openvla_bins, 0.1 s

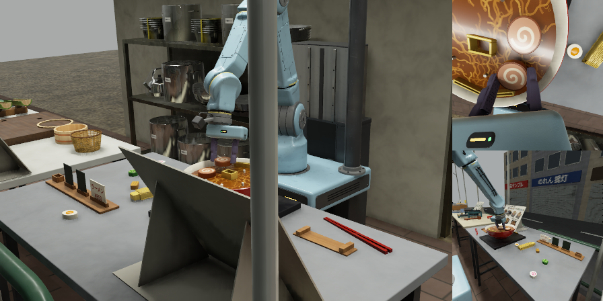R -28 18 1371, -10 100 -1, -93 -8 36, 45. Base. Camera 540, -3 -96 -29

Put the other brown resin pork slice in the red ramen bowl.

128 129 128 128 128 128 129 128 128 128
